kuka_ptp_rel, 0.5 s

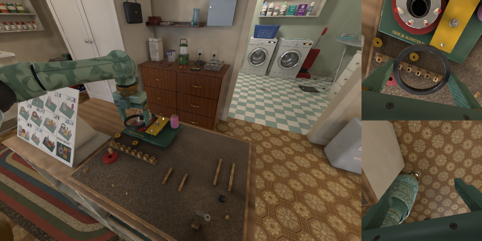R joints 145 76 -108 120 158 -132 93, 402 -363 233, -1 0 -100, 0 -100 0, 110. L joints 124 63 -108 96 134 -108 75, 521 379 140, -1 -1 -100, 15 -99 1, 91. Torso joints 221. Base. Camera 198 36 469, 73 33 -60, 41 -91 0

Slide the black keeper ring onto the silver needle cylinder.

L: PTP_REL {A1 -5.62, A2 -12.10, A3 2.33, A4 -28.22, A5 1.43, A6 -0.67, A7 -10.61}
L: GRIP(81.2)
